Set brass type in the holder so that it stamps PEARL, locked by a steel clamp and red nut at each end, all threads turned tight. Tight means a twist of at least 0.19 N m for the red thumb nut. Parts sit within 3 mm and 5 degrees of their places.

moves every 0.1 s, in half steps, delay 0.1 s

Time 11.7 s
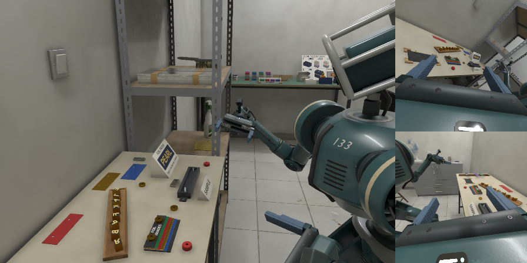C518 R529588508471507404407475526110e603630547 L519587360432507573565459564110e613631324

hold
R500496500 L500496500
R500484500e500484500 L500484500e500484500
R500468500e501468498 L500468500e502468501
R500456500e500458500 L500456500e498458499
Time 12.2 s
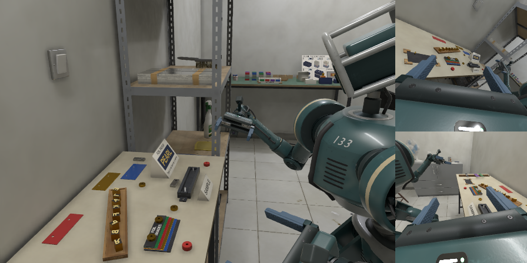C518 R529586508471507404407475526110e603628547 L519584360432507573565459564110e613630324

R500448500e496454505 L500448500e495454493
R500452500e498456503 L500452500e498456496
R500460500e500460500 L500460500e500460500
R500462500e501460498 L500462500e502460501
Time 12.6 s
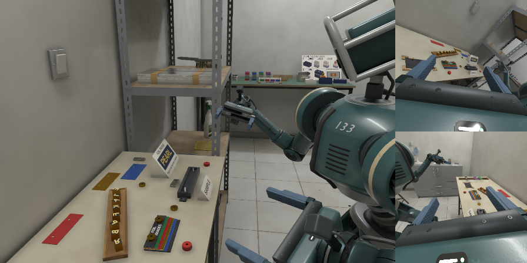C518 R529575508471507404407475526110e602618548 L519574360432507573565459564110e612620323

R500462500e501460498 L500462500e502460501
R500460500e500460500 L500460500e502460501
R500460500e500460500 L500460500e500460500
R500464500e501462498 L500464500e502462504
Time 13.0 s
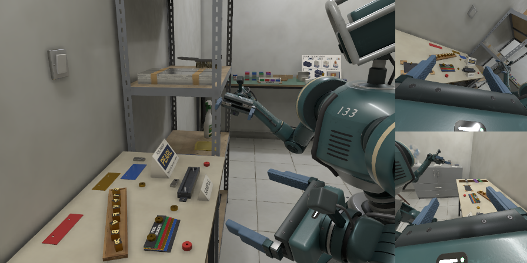C518 R529566508471507404407475526110e602609547 L519565360432507573565459564110e613611323

R500478500e505470494 L500478500e505470509
L500492500
hold
hold
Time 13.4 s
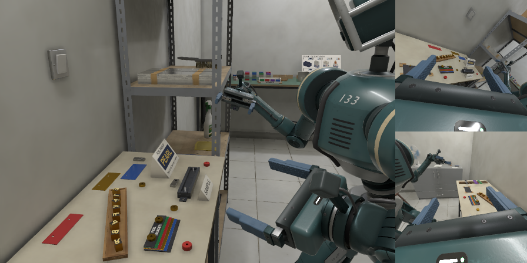C518 R529562508471507404407475526110e603603546 L519561360432507573565459564110e614605324

R500496500
hold
L500498500 B500499499
B499495491
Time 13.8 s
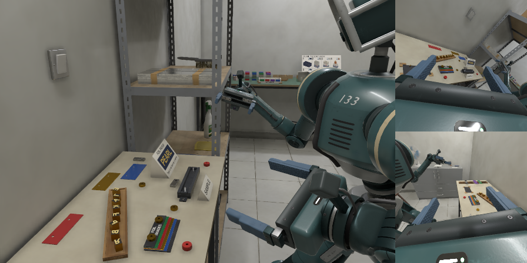C518 R529562508471507404407475526110e603603547 L519561360432507573565459564110e613605324

B498488479
B497480466
B496474456
B496470450
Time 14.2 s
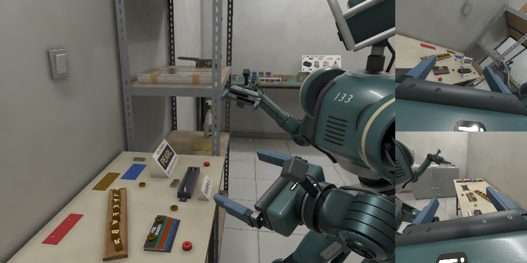C518 R536562520464507407409475533110e610603552 L515561374438507578570459559110e607605329

B495470449
B495473454
B496478462
B498485473
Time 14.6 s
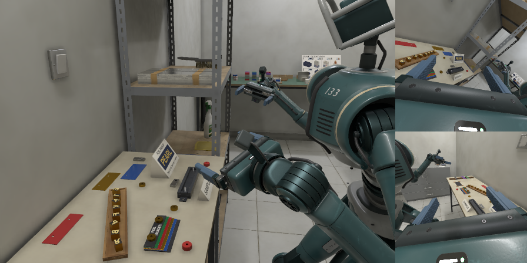C518 R552562544451507413415475546110e630603564 L509561402451507587578459548110e594605344

B499493487
B501497496
B504495496
B507489490
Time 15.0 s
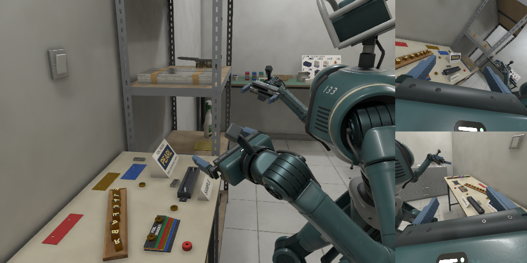C518 R556562549447507415417475550110e638603568 L508561409454507589580459545110e590605350

B509483484
B511478480
B514474477
B516471473
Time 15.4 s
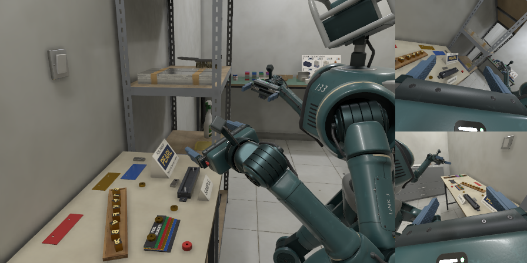C518 R559562562443507418420475554110e641603574 L504561424459507591582459540110e583605359

B517468470
B518466468
B518464467
B519464467
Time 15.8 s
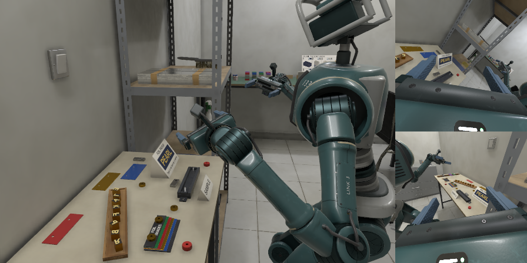C518 R565562583436507424425475561110e647603587 L497561451468507594585459533110e571605378

B519464467
B518466468
B517467470
B516471473
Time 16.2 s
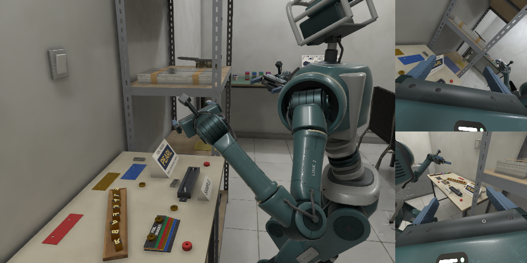C518 R574562605428507431432475568110e657603601 L493561481477507597588459524110e559605401

B514474476
B512478479
B509482483
B507487488
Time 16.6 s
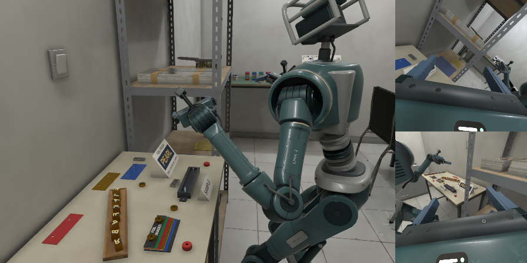C518 R582562620423507436437475573110e665603611 L493561503484507598590459517110e552605419

B504493493
hold
hold
hold
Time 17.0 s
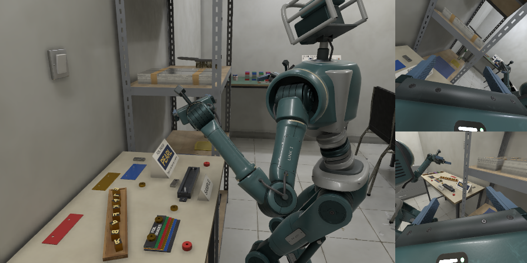C518 R584562624422507437438475574110e668603614 L493561508486507599590459516110e550605425

hold
L491508508497502488496
L481516518497504472490
L469526526494504459500
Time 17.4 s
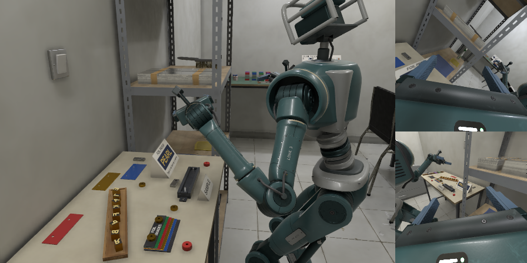C518 R584562624422507437438475574110e667603614 L491562509488509599587453515102e549604424

L465534531490502449493
L462536531486500443500
L461540530483498444493
L462542526481494447500
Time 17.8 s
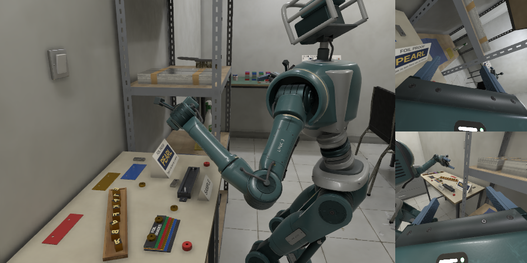C518 R584562624422507437438475574110e667603614 L484570516495521598563425519089e539595420

L461544523478492447493
L462544519477488449500e452444500
L460544512474484449493e455452508
L459544503473480451500
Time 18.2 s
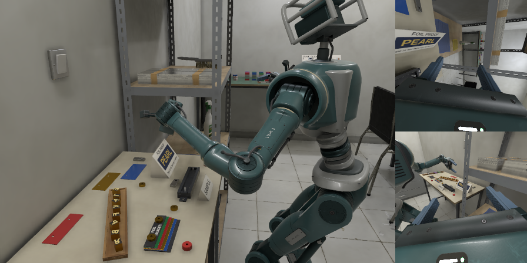C518 R584562624422507437438475574110e667603614 L475580520500538592526411537075e527582419

L461544497473478453493
L459546491472474455500
L460544483471472456494
L459542475472468458500
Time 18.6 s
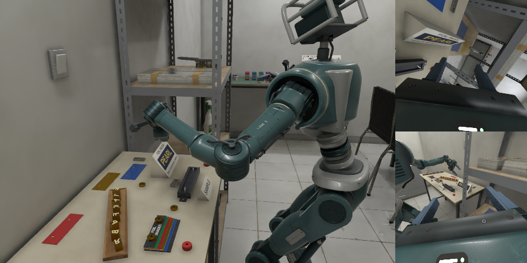C518 R584562624422507437438475574110e668603614 L466590519502556583486418556061e519575423

L458538469473466461494
L456536463470462464500
L458534457470460466494
L460532451474458469500
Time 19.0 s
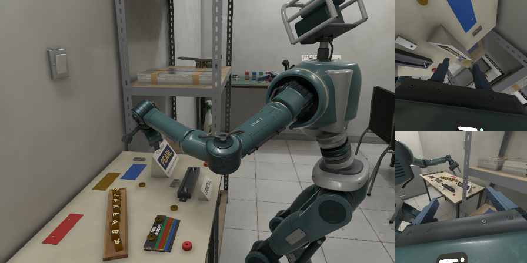C518 R584562624422507437438475574110e668603614 L457598511500573569448441562049e514573427

L461528443475456470495
L463524437475456473500
L464522433475454473494
L465518429476452476500
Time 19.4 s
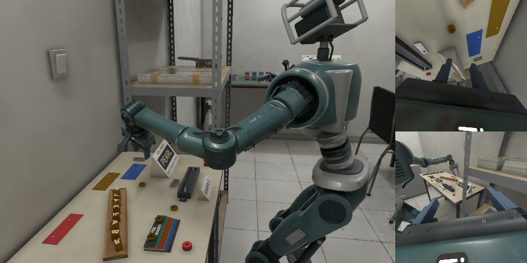C518 R584562624422507437438475574110e667603614 L448604498498585553419468548038e512570429

L467514423476450479496
L472512419478448480500
L474508416479448481500
L477506413480448484500
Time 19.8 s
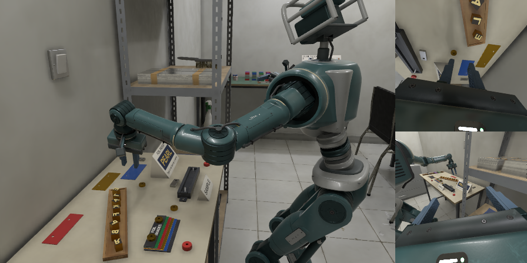C518 R584562624422507437438475574110e667603614 L442607481496593535402489516032e511567429

L479504410480446484500
L485502409481446485500
L489500407481446488500
L494498404481446488500
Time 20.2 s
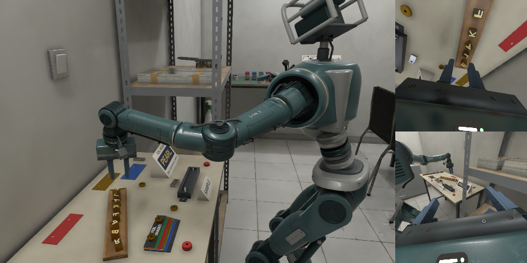C518 R584562624422507437438475574110e667603614 L438608461496598519403500476032e511564427

L497498404483446489500
L500502406483446492500
L507510411483448492500
L506526438489464494500
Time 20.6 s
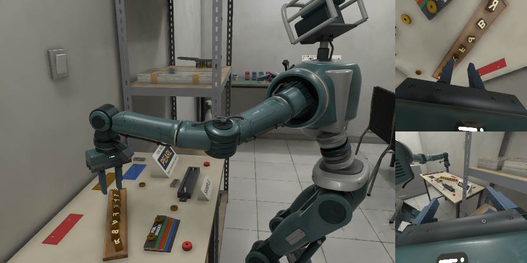C518 R584562624422507437438475574110e667603614 L438608439498600504422501438032e512561425

L503536467494480498500
L503526487
L500508497
L499500502500500500500
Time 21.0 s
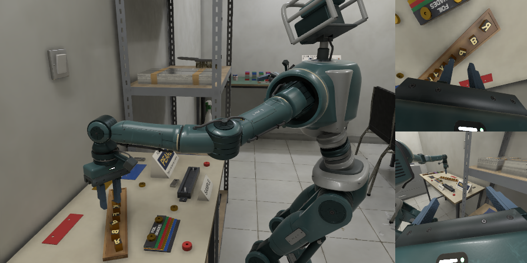C518 R584562624422507437438475574110e667603614 L439613432500600500431500427032e514561424

hold
L501504498
L504518495500504500500
L506534492500506500500
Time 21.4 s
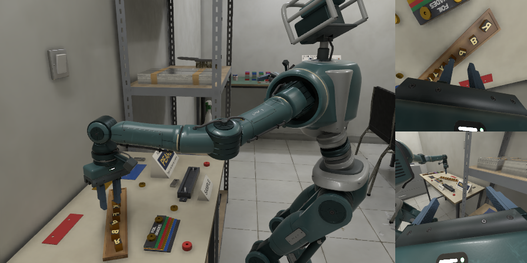C518 R584562624422507437438475574110e667603614 L439614432500600500431500428032e513561424

L505540494
L502540497
L500538500
L499536502
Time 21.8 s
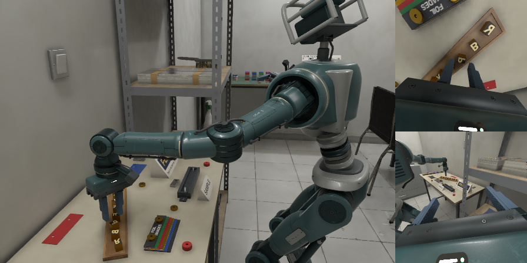C518 R584562624422507437438475574110e667603614 L440623431500600500429500429032e514563423

L499532502
L500524500
L500512500
hold
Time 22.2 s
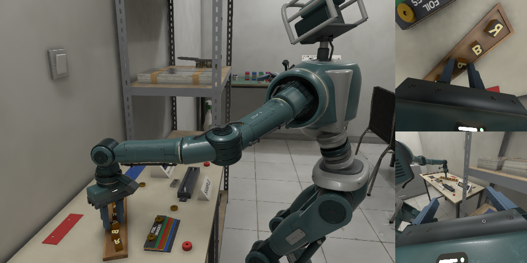C518 R584562624422507437438475574110e667603614 L440629431500600500429500429032e514566424

hold
L500500500498500499478
hold
hold
hold
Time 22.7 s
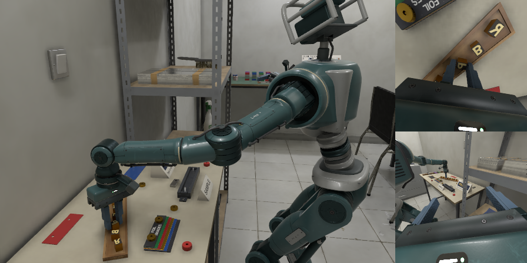C518 R584562624422507437438475574110e667603614 L440629431500600500429500429021e514566425

hold
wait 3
L500472500
L503444502502504501500
L515434517500524500500
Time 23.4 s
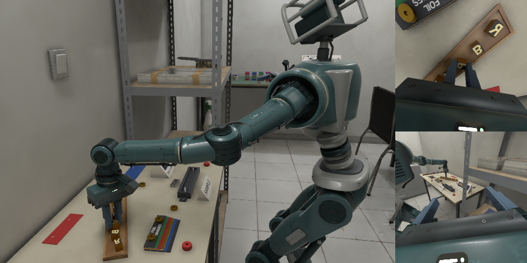C518 R584562624422507437438475574110e667603614 L440627431500600500429500429020e514565424

L526440535500546500500
L531462545500564500500
L534486544500572500500
L532498546500574500500
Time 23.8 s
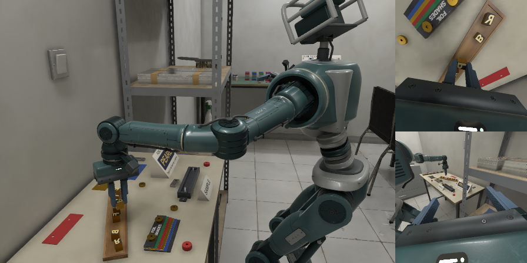C518 R584562624422507437438475574110e667603614 L444615438500600500411500455020e517559419

L532500546500576500500
L532500546500576500500
L532500546500576500500
L532500546500576500500
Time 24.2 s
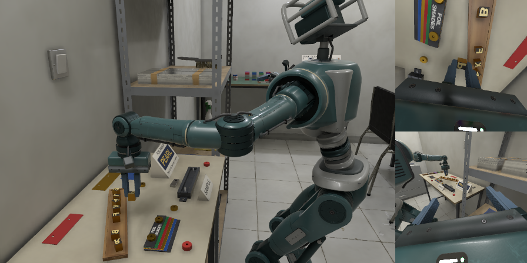C518 R584562624422507437438475574110e667603614 L451615448500600500401500512020e520557416

L532500546500574500500
L532500546499574502500
L532500546499576502500
L532500543498576499500
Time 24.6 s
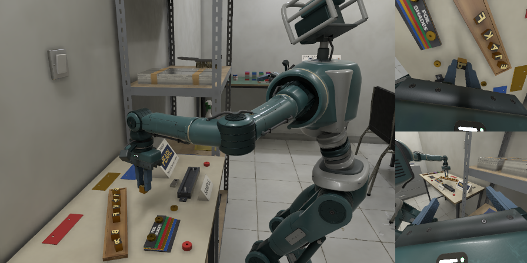C518 R584562624422507437438475574110e667603614 L458615458500600500424500564020e521556416

L531500545498576499500
L531500545500574500500
L532500546500574500500
L532500546500576500500
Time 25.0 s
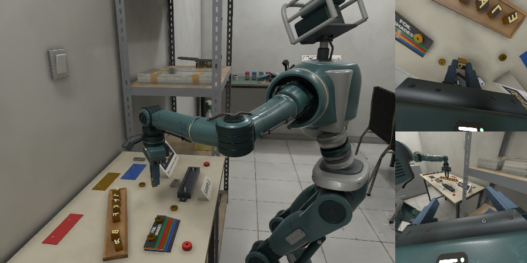C518 R584562624422507437438475574110e667603614 L465615468500600499471500596020e520557416

L532500546500576500500
L534500544500576500500
L531500545500576500500
L532500546500576500500
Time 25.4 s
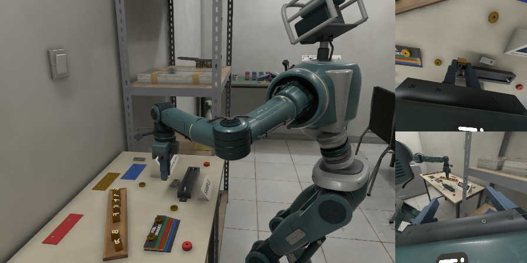C518 R584562624422507437438475574110e667603614 L473615479500600500529500596020e518560418

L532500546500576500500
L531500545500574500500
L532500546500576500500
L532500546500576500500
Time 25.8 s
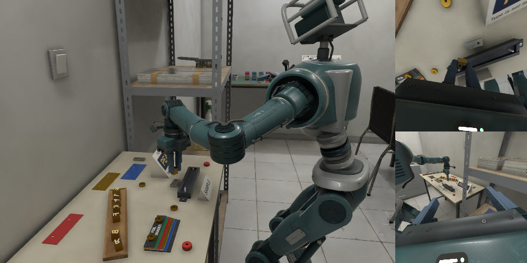C518 R584562624422507437438475574110e667603614 L480615489500600500577500564020e515564423

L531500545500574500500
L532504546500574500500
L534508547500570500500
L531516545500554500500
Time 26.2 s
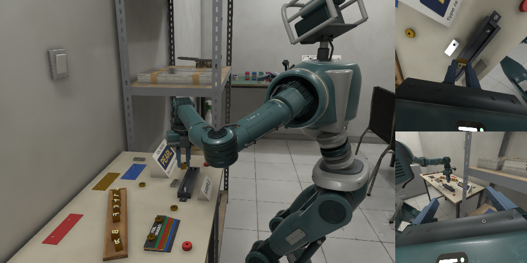C518 R584562624422507437438475574110e667603614 L487615499500600500599500510020e512569429

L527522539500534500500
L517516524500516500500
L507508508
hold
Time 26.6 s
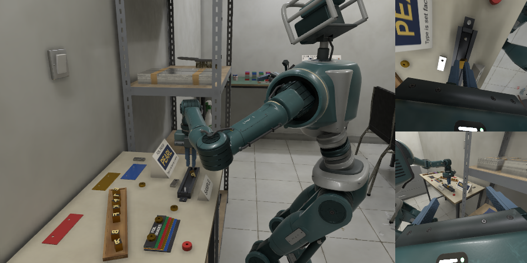C518 R584562624422507437438475574110e667603614 L493619507500600500598500481010e509574435

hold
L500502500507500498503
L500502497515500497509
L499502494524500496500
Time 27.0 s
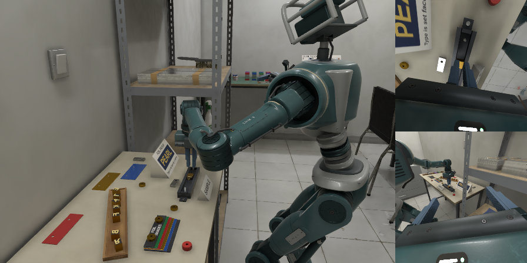C518 R584562624422507437438475574110e667603614 L493619508501600502598500481010e510574434

L499504494531500494506
L498506496532500495500
L498504496532500495506
L498504496533500493500
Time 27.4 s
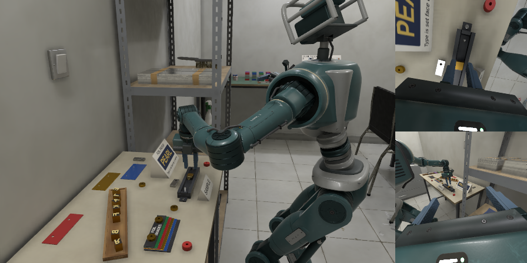C518 R584562624422507437438475574110e667603614 L492620506504597523598500481025e516568423

L499504494533500493500
L498504496535500494500
L498504496533500493500
L498504496533500493500
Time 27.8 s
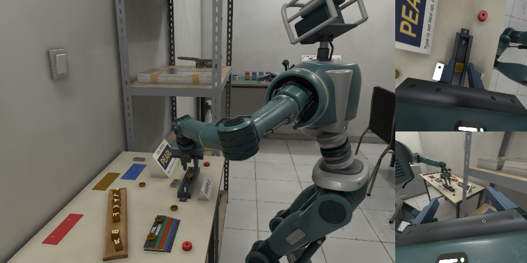C518 R584562624422507437438475574110e667603614 L492621505509588547598500481031e522557414

L498504496532500495500
L498504496531498494500
L497504495529498495500
L498504496522500497500
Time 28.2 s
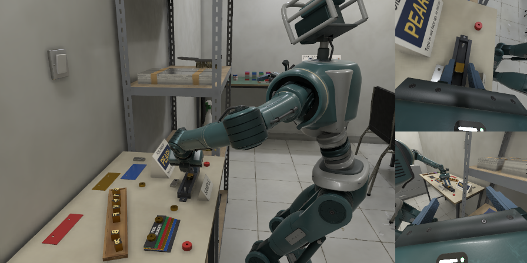C518 R584562624422507437438475574110e667603614 L492623504512573567598500482031e525550412

L500502497515500497500
hold
hold
L502500501
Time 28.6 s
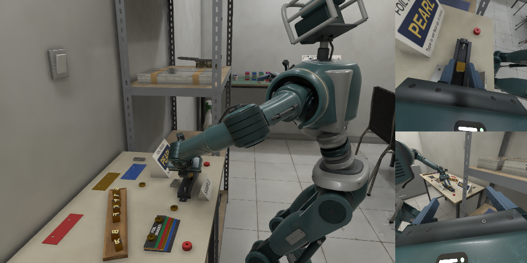C518 R584562624422507437438475574110e667603614 L491623503513564575599500483031e525549411

hold
L500502500
L500510500
L503518500
L503518500
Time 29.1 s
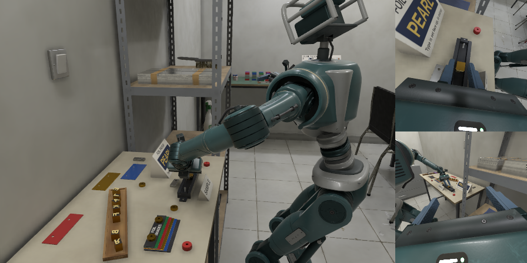C518 R584562624422507437438475574110e667603614 L492625503513565575599500483031e525550411

L500512500
L500506500502500501500
L500502500
hold
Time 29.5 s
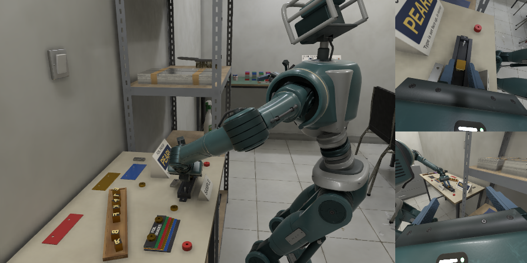C518 R584562624422507437438475574110e667603614 L492626503513564576599500483030e525552412

L500502500500500500479
hold
hold
hold
hold
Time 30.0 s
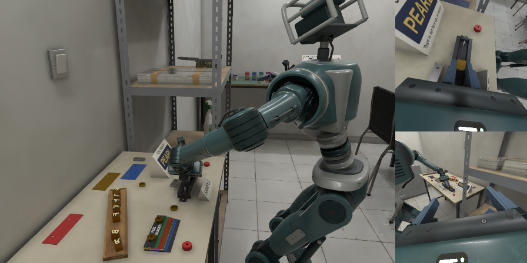C518 R584562624422507437438475574110e667603614 L492626503513564576599500483020e525552412

hold
L500494503492500501500
L500486503483500502500
L502482504476500504500
L503486505469500506500
